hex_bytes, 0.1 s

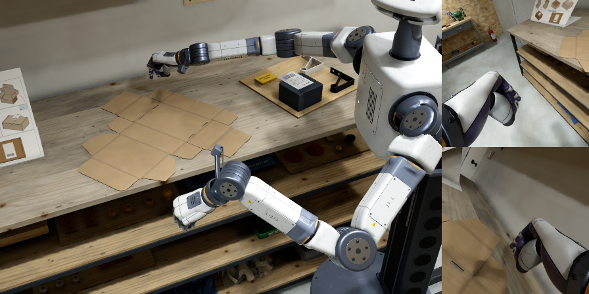R -293 1036 1807, -50 85 17, -81 -53 26, 0, tips 21 44 80, 17 48 124, 7 43 74, -10 40 66, -22 38 60. L -114 1000 1011, -5 93 35, 98 -1 18, 0, tips 21 -44 80, 17 -48 125, 6 -43 74, -10 -40 66, -22 -39 60. Base. Camera 1121, -2 61 79, 100 3 0

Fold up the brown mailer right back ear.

7FF803817800800800FFF8008008008008008008008008008008008008008008008EF7C48A9815800850FFF800800800800800800800800800800800800800800800800800800
